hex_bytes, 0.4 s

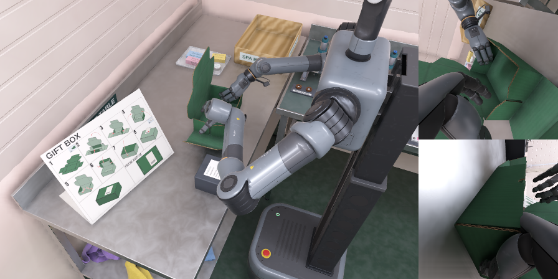R 74 1070 1247, -66 69 30, -41 1 -91, 5, tips 15 36 123, 24 56 124, 6 58 123, -14 60 120. L -15 978 985, -45 88 15, -31 0 -95, 80, tips 17 2 123, 28 -95 125, 6 -95 124, -17 -95 121. Base. Camera 1099, 0 74 67, 100 0 0

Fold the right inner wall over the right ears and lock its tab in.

800800800800800800FFF80080080080080080080080080080080080080FA827807F9B437DB2A1800800800800800800800800800800800800800800800
